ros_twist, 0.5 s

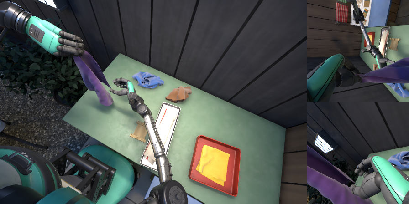R 500 14 950, -20 95 -26, 98 20 -1, 33, tips 15 23 124, 21 71 125, 4 71 125, -13 72 121, -28 74 109. L 458 78 1183, 60 -29 -75, 38 92 -5, 0, tips 11 -43 125, 18 -51 126, 3 -50 127, -13 -47 121, -27 -49 109. Base. Camera 238 -305 1560, 41 15 -90, 45 -89 5

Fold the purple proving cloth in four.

right_twist: {linear: {x: -0.005, y: 0.046, z: -0.014}, angular: {x: 0.00, y: 0.00, z: -0.17}}
right_gripper: {position: 0.033}
right_thumb: {thumb_x: 0.000, thumb_y: 0.000, thumb_z: 0.000}
right_index: {index_x: 0.000, index_y: 0.000, index_z: 0.000}
right_middle: {middle_x: 0.000, middle_y: 0.000, middle_z: 0.000}
right_ring: {ring_x: 0.000, ring_y: 0.000, ring_z: 0.000}
right_little: {little_x: 0.000, little_y: 0.000, little_z: 0.000}
left_twist: {linear: {x: 0.000, y: 0.000, z: 0.000}, angular: {x: 0.00, y: 0.00, z: 0.00}}
left_gripper: {position: 0.000}
left_thumb: {thumb_x: 0.000, thumb_y: 0.000, thumb_z: 0.000}
left_index: {index_x: 0.000, index_y: 0.000, index_z: 0.000}
left_middle: {middle_x: 0.000, middle_y: 0.000, middle_z: 0.000}
left_ring: {ring_x: 0.000, ring_y: 0.000, ring_z: 0.000}
left_little: {little_x: 0.000, little_y: 0.000, little_z: 0.000}
cmd_vel: {linear: {x: 0.000, y: 0.000}, angular: {z: 0.000}}
